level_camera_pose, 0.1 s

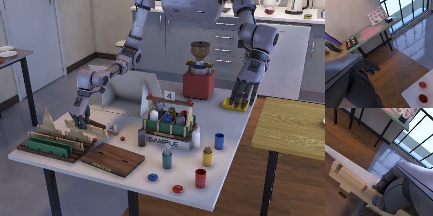R -360 808 1456, 8 99 14, -42 16 -89, 2, tips 15 40 124, 21 57 125, 5 57 125, -12 42 56, -28 40 52. L 269 528 1161, -12 98 14, 48 -7 87, 96, tips 15 12 123, 26 -105 124, 5 -106 125, -16 -106 122, -40 -102 103. Base. Camera 966, 0 44 90, 100 1 0
R410702614508599514458516411002t500500500i500500500m500500500r500500500l500500500 L567632540488598514548493587096t500500500i500500500m500500500r500500500l500500500 B500500500

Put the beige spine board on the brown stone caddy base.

R421704607510598518457521412000t504525488i499485494m500487494r500501500l500501499
